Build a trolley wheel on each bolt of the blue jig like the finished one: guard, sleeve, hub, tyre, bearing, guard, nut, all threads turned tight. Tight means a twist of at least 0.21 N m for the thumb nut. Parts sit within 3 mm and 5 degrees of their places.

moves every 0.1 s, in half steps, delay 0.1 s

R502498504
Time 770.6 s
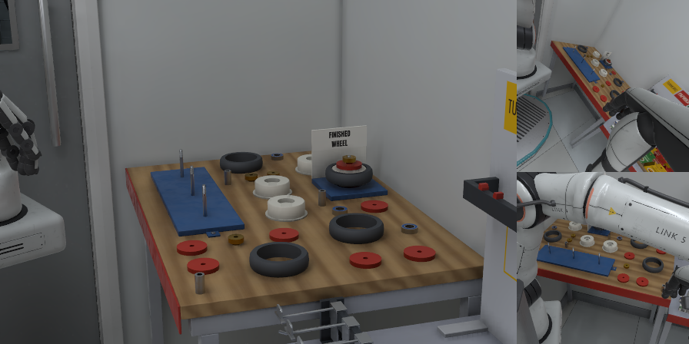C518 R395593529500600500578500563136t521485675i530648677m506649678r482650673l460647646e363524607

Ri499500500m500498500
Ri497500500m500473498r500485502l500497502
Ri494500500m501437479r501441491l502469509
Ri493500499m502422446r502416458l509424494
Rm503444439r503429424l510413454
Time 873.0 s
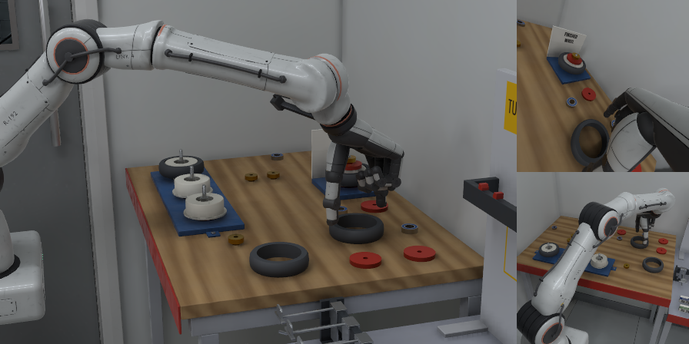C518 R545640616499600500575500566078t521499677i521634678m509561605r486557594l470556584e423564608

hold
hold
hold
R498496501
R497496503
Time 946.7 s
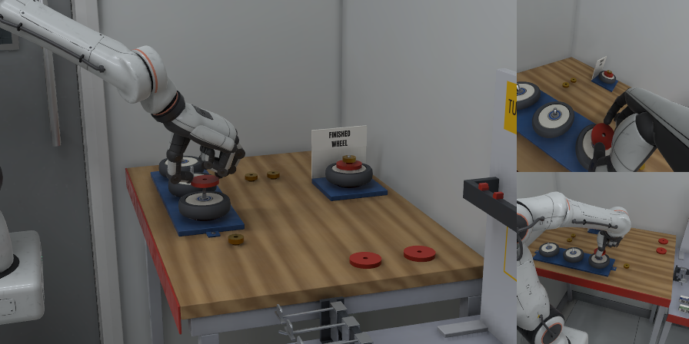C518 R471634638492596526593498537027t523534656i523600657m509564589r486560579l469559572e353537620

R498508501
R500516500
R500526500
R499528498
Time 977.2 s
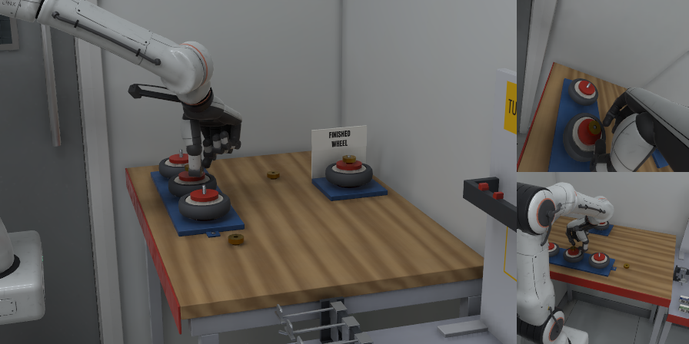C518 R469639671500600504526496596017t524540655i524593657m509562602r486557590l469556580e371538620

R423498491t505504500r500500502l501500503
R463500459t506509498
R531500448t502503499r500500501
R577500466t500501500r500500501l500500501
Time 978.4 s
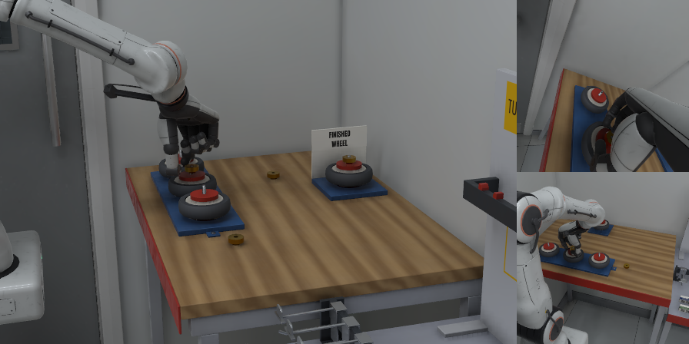C518 R457639670502600505526495596016t524540654i524593656m509562605r486557594l470556584e359537619

R580502504
R535504542t499499501i501494499
R468500552t500499500
R422498532i500499500
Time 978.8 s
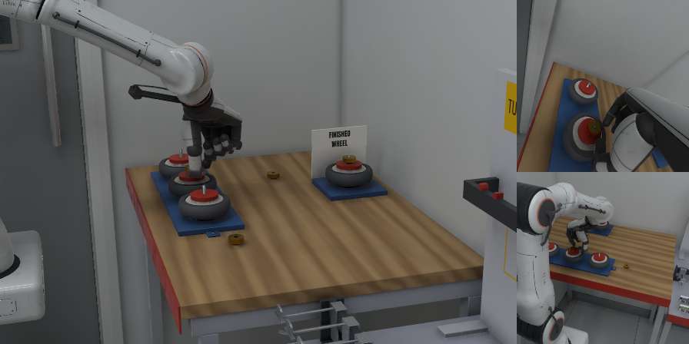C518 R469639671500600505526496596015t524541655i524593656m509562605r486557594l470555584e371538620

R423498491i499500500
R463498459t506508498i500501500
R531500448
R575500467t500501500
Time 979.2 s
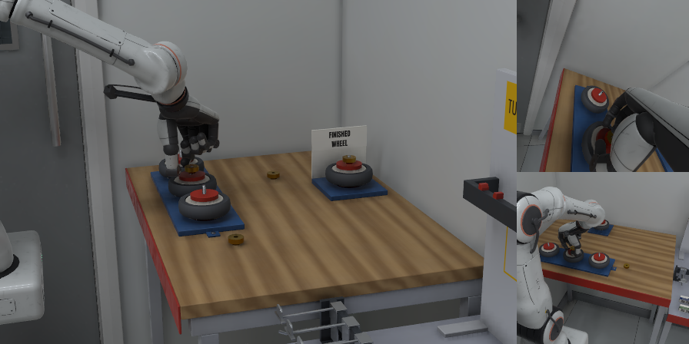C518 R457639670502600505526495596016t524540654i524593657m509562605r486557594l470556584e359537619

R578502505i499496499
R535504542i500493498
R469500552i500498499
R422498532
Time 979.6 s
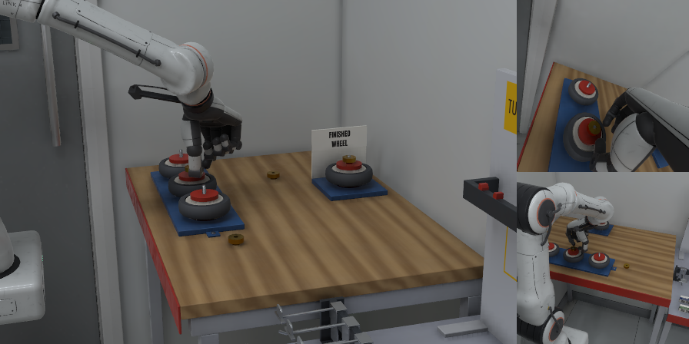C518 R469639671500600505526496596015t525541654i524593656m509562605r486557594l470556584e371538620

R423498491
R462500460t507508498
R531500448t502503499
R575500467t500501500
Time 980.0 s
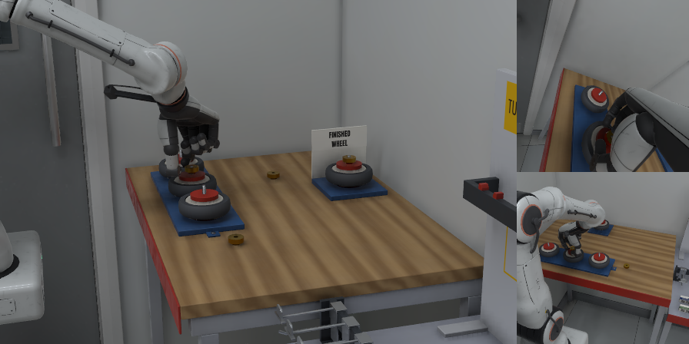C518 R457639670502600505526495596016t524540654i524592656m509562605r486557594l470556584e359537619

R578502505t499500501i499496500
R535504542i500494499
R469500552i500499500
R422498532
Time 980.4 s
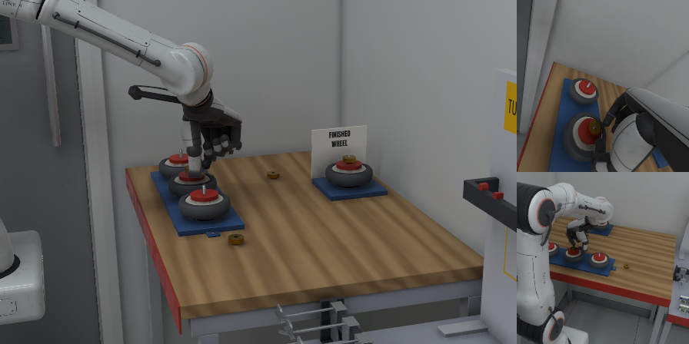C518 R469640671500600505526496596015t524541655i524593657m509562605r486557594l470556584e371538620

R423498491
R462500460t507509498
R531500448t502502499
R577500466t500500499
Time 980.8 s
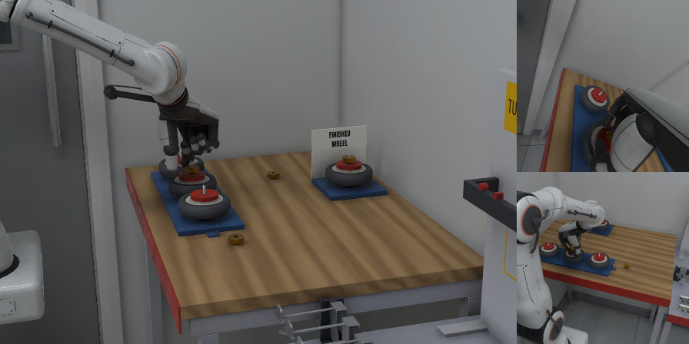C518 R457639670502600505526495596016t524540655i524593656m509562605r486557594l470556584e359537619

R578502505t499499500
R535504542i500493498
R469498552i500499499
R422498532
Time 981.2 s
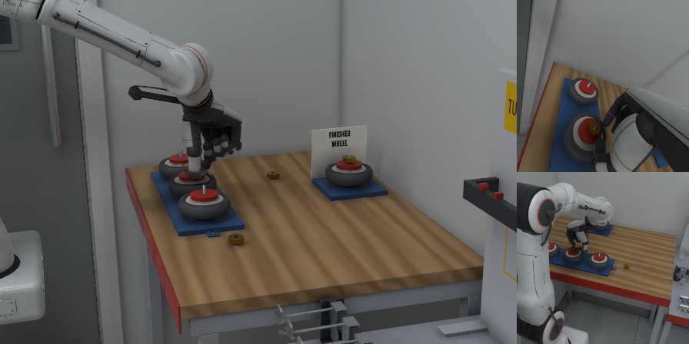C518 R469640671500600505526496596016t524540655i524593656m509562605r486557594l470556584e371538620

R423498493
R462500460t506509498
R531500448t502503499
R574500465t500501500i500500501
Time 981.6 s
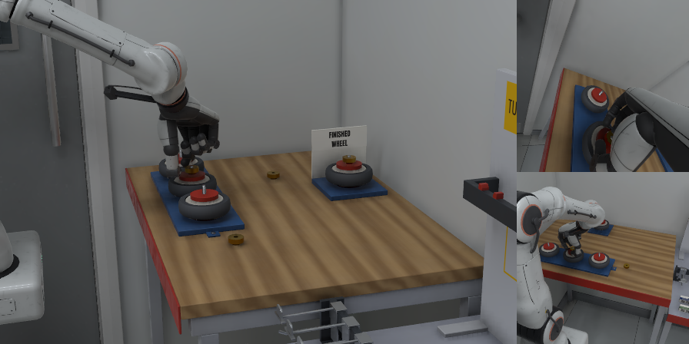C518 R457639670502600505526495596016t524540655i524593656m509562605r486557594l470556584e359537619

R565502490t499499500
R517504515i500493499
R482500525i500498499
R472498516
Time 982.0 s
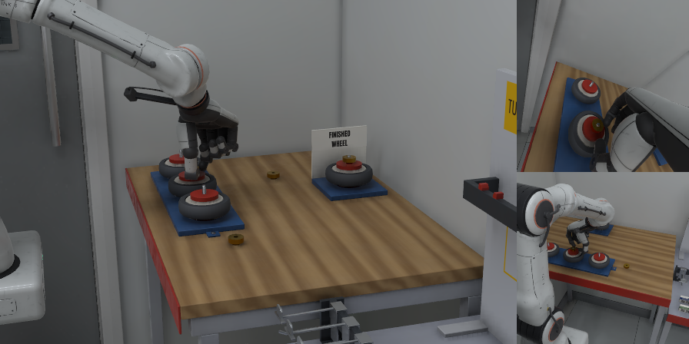C518 R467640668501600505526495596016t524540654i524593657m509562605r486557594l470556584e369537620

R481498506
Ri500501500
R499500498
hold
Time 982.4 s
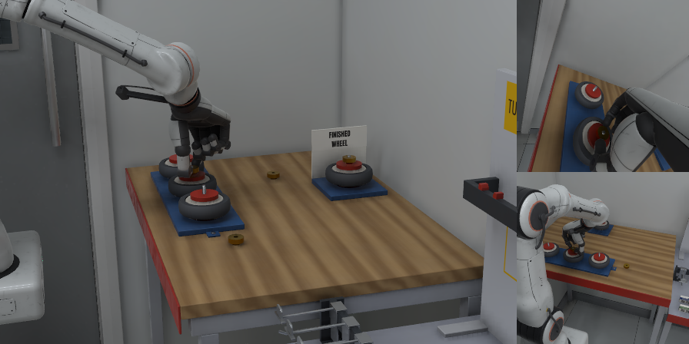C518 R463640670502600504526495596016t524540654i524593656m509562605r486557594l470556584e365537619

hold
hold
R480498504
R464496506
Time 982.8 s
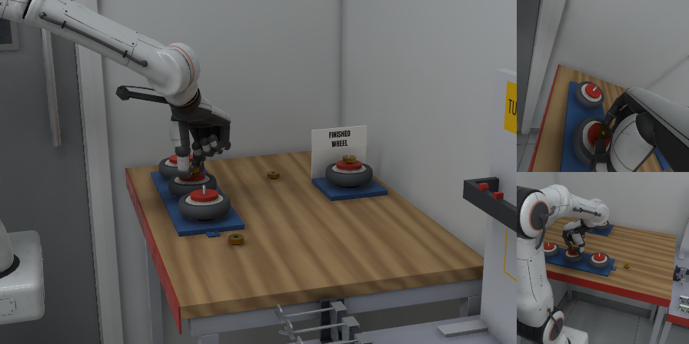C518 R463640670501600504526495596016t524540654i524593656m509562605r486557594l470556584e365537619

R465496495
R484498483
R533500471
R575500471
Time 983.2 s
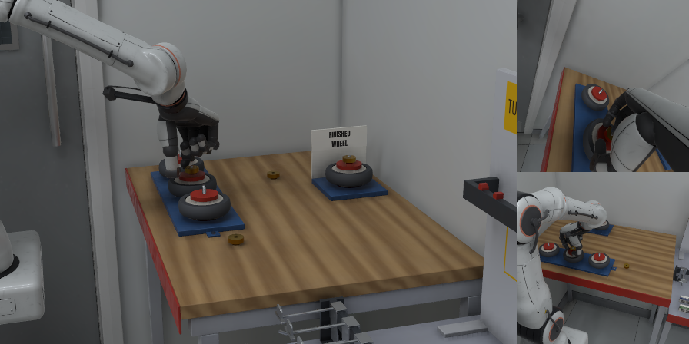C518 R458639669502600505526495596016t524540654i524593656m509562605r486557594l470556584e359537619

R574502502
R532504541i500494499
R468498552i500498500
R423496534
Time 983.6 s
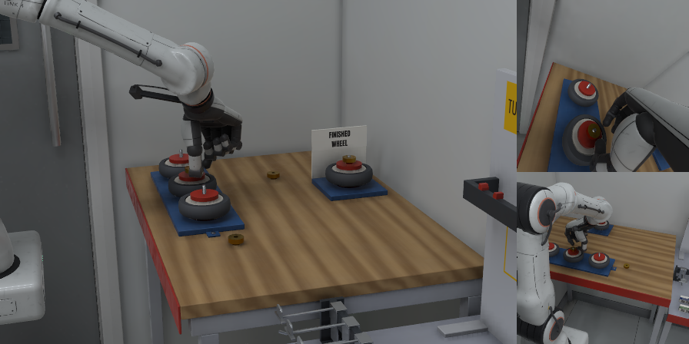C518 R468640672500600504526496596017t523539654i524593656m509562605r486557594l470556585e371538620

R425496492t505504500
R463500459t506509498
R531500448t502503500
R573500463t500501500
